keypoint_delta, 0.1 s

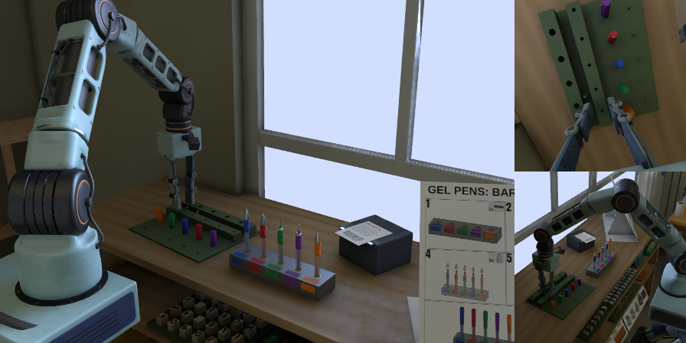R -196 580 1398, 0 100 0, -67 0 -74, 32. Camera 644, 0 34 94, 100 1 0

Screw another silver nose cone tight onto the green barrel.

R501507500500499499500499499
